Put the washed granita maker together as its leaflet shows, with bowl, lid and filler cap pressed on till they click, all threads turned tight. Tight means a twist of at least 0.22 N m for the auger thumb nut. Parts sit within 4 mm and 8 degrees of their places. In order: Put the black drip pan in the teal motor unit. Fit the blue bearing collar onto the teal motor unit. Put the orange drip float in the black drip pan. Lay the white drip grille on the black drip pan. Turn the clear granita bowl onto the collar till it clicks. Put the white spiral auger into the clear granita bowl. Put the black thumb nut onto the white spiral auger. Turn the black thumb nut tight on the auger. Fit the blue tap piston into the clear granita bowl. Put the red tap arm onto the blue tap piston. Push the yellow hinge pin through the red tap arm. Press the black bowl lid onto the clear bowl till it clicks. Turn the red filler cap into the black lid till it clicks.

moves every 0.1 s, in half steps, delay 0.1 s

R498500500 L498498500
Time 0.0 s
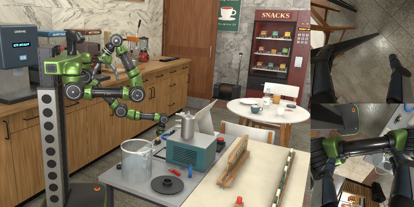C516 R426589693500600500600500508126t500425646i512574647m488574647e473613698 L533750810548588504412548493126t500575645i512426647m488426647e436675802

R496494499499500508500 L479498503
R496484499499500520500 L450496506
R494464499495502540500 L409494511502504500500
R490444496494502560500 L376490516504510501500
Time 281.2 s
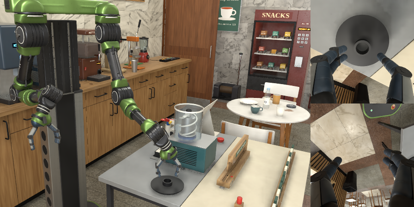C516 R374644570513598488573499568100t500441645i512558647m488558646e318604646 L521693594500600500600500500072t500545646i512456647m488456647e455608659

L502530502500502500500
L502544502t500496500m500505500
L502548502t500497500m500502500
L500544500498500500500t500488498i500509499m500509499
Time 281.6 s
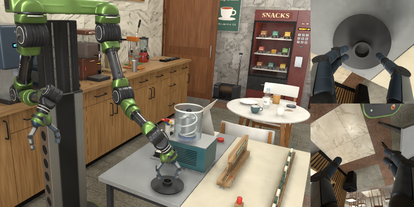C516 R374644570513598488573499568100t500441645i512558647m488558646e318604646 L521698594500600500600500500064t500541646i512461647m488460647e457607658

L500538502t500495499i500504499m500504499
L498522500t500501500i500499500m500500499
L498510502i500496500m500497500
hold
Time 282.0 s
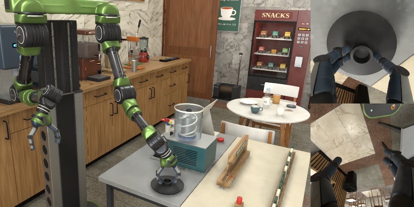C516 R375644570513598488573499568100t500441645i512558647m488558646e318604646 L521704594500600500600500500056t500537645i512464646m488464646e459604654

L500500502t500495500i500505500m500504500
Lt500488500i500512500m500512500
Lt500488500
Lt500497499i500503500m500503500
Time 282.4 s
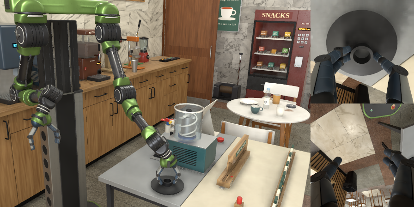C516 R374644570513598488573499568100t500441645i512558647m488558646e318604646 L521704594500600500600500500047t500532646i512468647m488468646e460604654

Lt500490497i500507498m500507498
Lt500479493i500515496m500515496
Lt500474490i500519494m500520494
Lt500475491i500519495
Lt500474491i500521494m500522494
hold
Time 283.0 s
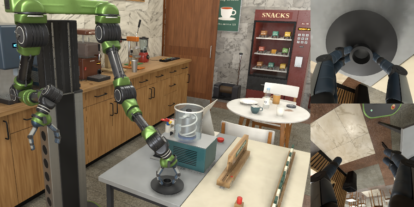C516 R375644570513598488573499568100t500441645i512558647m488558646e318604646 L521704594500600500600500500043t500530644i512470646m488470646e460604654

hold
L500470502
L500440502
L499402508500498498500
L499380518503496496500
L501364531505494497500
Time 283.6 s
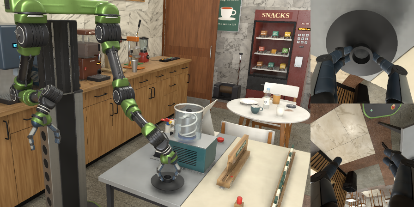C516 R375644570512598488573499568100t500441645i512558647m488558646e318604646 L522696594500600500600500500043t500529644i512470646m488469646e456607658

L503356541505494497500
L504354549507494497500
L505354556507492495500
L504354560507492495500
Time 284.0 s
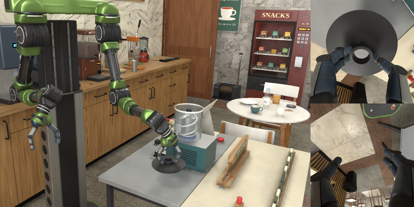C516 R374644570513598488573499568100t500441645i512558647m488558646e318604646 L522673600503600502600497503043t500529644i512470646m488469646e451611667

L504354563505492495500
L503356565505492497500
L505356566505492497500
L505356568505492497500
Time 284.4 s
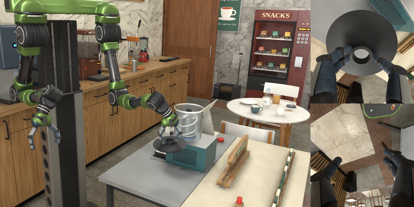C516 R375644570513598488573499568100t500441645i512558647m488558646e318604646 L523650610506600505600494508043t500529644i512470646m488469646e449613671

L507358568505492495500
L510366577505492497500
L514378585502490498500
L521402605500488502500
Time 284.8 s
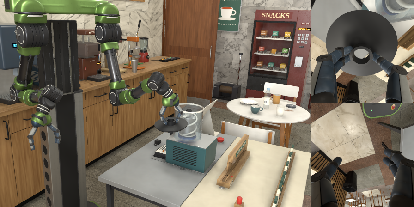C516 R375644570513598488573499568100t500441645i512558647m488558646e318604646 L524626621508599507599491512043t500529644i512470646m488469646e450612671

L531426623497488504500
L536452636495488507500
L540472640492488509500
L537490630490488509500
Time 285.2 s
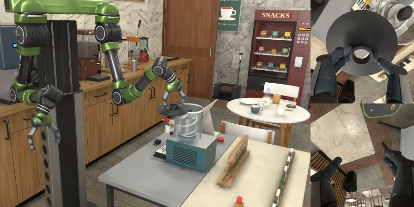C516 R375644570513598488573499568100t500441645i512558647m488558646e318604646 L529613639506600505598493518043t500529644i512470646m488469646e455612674

L532500615493490507500
L524504587495492505500
L516502563495494503500
L508500536t500475492i500522494
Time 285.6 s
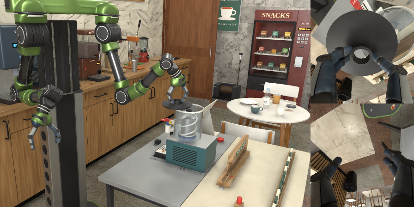C516 R375643570513598488573499568100t500441645i512558647m488558646e318604646 L535612659501600501597499524043t500529644i512470646m488469646e457612681

L501500518
hold
hold
hold
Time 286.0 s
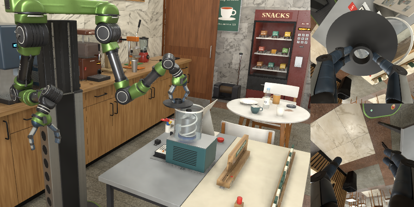C516 R375644570512598488573499568100t500441645i512558647m488558646e318604646 L536613663500600499597500526043t500530644i512470646m488470646e457613682

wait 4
L521498508
L542500513
L564500519500500502500
L569502522
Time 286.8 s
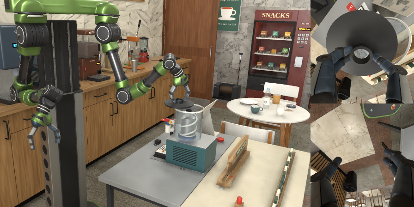C516 R375644570513598488573499568100t500441645i512558647m488558646e318604646 L537613664500600500597500526043t500530644i512470646m488470646e459612682

L567504521
L558506520498500502500
L540512515
L523516508
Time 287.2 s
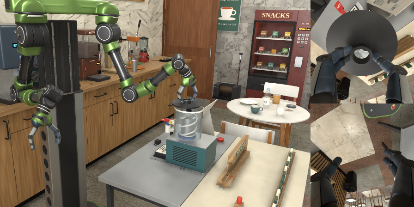C516 R375644570512598488573499568100t500441645i512558647m488558646e318604646 L550614667498600499597502526043t500530644i512470646m488470646e467609682

L510514504
hold
hold
hold
